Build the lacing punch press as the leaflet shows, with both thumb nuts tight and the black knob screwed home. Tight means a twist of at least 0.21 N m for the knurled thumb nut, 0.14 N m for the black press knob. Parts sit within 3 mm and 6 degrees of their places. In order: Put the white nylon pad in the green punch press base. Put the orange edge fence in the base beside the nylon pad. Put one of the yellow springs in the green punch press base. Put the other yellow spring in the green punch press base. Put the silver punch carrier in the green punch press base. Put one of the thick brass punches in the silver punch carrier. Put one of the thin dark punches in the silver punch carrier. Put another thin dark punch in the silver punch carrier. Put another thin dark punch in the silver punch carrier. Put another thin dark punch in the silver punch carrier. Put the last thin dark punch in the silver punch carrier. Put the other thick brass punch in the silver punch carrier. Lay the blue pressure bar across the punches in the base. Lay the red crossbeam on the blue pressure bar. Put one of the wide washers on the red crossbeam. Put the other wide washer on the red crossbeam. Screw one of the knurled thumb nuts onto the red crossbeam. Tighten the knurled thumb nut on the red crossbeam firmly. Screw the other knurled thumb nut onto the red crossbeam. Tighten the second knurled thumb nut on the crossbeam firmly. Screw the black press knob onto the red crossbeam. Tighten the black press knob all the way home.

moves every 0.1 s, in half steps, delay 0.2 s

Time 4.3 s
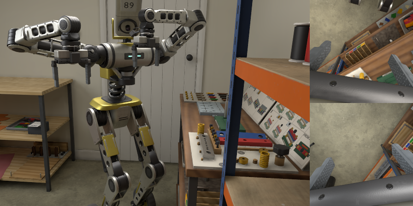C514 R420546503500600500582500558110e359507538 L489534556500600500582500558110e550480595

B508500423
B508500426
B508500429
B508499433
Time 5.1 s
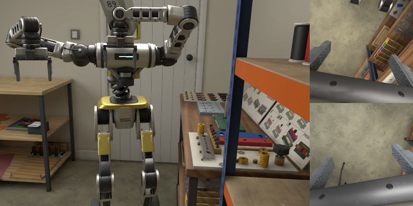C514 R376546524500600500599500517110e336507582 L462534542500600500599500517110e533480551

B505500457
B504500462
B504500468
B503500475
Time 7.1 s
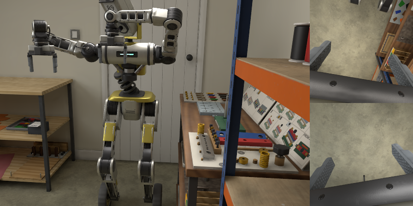C514 R362546592500600500600500493110e336507657 L449534589500600500600500493110e521480580

B473500500
B485500500
B496500504
B501500518
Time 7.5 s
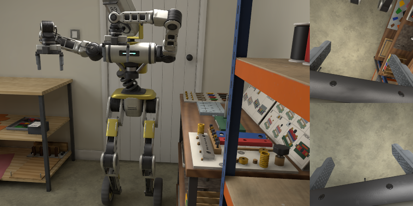C514 R363546609500600500600500493110e338507675 L450534606500600500600500493110e522480598

B501500536
R502500499 B500500552
B499500560
R502500499 L502500499 B499500560
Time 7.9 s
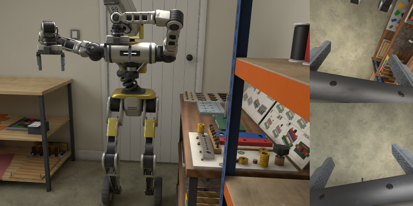C514 R366547604500600500600500498110e338507669 L454534606500600500600500498110e526480602

B500500552
B500500538
B500500519
R498500501 L498500501
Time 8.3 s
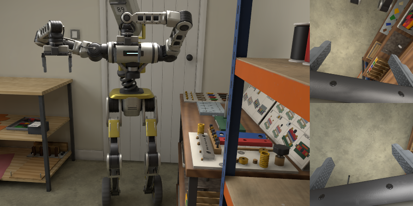C514 R380546588500600500599500515110e341507647 L466534605500600500599500515110e538480613

R497500502
hold
hold
hold
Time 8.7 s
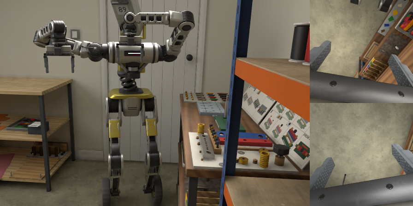C514 R383546586500600500598500518110e342507643 L468534605500600500598500518110e540480615

L517504500500496500500
L538508498500492500494
L565514496500486500500
L585518496500482500496
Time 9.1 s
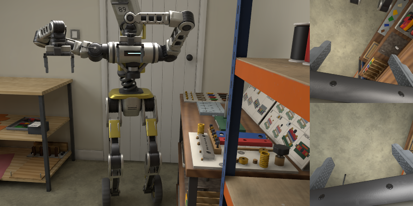C514 R383546586500600500598500518110e342507643 L469534605500600500598500519110e541481616

L598520497500480500500e588518536
L603520497500478500495e590520545
L604520495500478500500e586526550
L604520495502478499496
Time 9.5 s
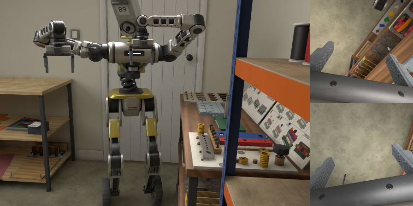C514 R383546586500600500598500518110e342507643 L486538605500600500595500531100e557484621

L603520494502478499500
L604522495500478497495
L605522497499478498500
L605520500499478498496e558538572
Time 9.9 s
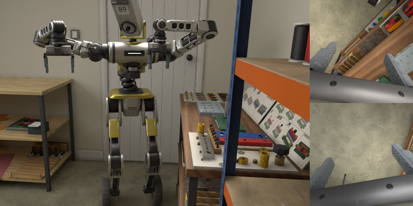C514 R383546586500600500598500518110e342507643 L509542603499600500588500547091e575491632

L603520508502478499500e551538577
L602520514502478499496e545542578
L603520518499480498500
L601518522499480498496
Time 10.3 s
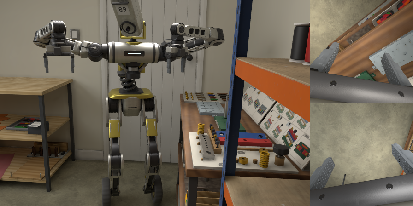C514 R383546586500600500598500518110e342507643 L531547604499600500580500560082e588501647

L599518530502480499500
L598518536502480499497
L596518543499482498500
L592516548499482498496
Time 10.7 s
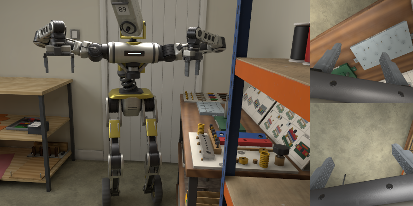C514 R383546586500600500598500518110e342507643 L553551609499600500569500572074e596512665

L589514555500484497500
L589514557502484499497
L587514561502484499500
L584514564500484500497
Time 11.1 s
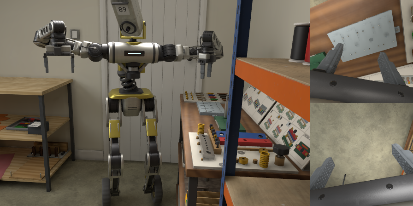C514 R383546586500600500598500518110e342507643 L573555619500600500559500580067e597524683

L580514566500486500500
L580512566500486497500e474518564
L583512566500486497500e473496563
L585512565502484499494e474482560
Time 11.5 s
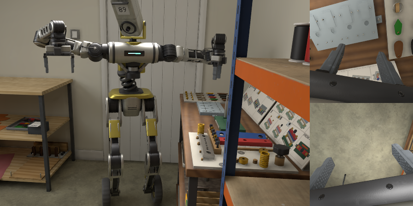C514 R383546586500600500598500518110e342507643 L591558632499600500550501587061e593533698

L583514566502484499500e475472552
L582514565499486498500e477466543
L582512565499486498500e479462537
Re500498500 L582512565499486498494e482456527
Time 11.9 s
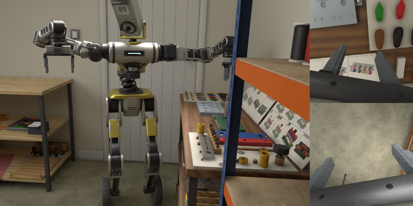C514 R383546586500600500598500518110e342508643 L609561647499600500539500592055e587530711

L582514565502486499500
L582514565502484499500
L582516565499484498500
L581518563499486498495
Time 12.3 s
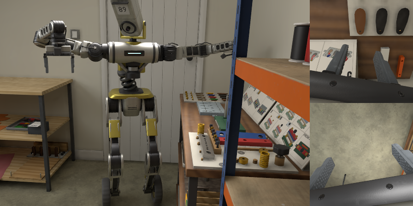C514 R383546586500600500598500518110e342508643 L626564661499600500530500596049e583522717

L577532561502484499500
L570548551502482499500e517512479
L552568539500484500500
L533578523499486498500
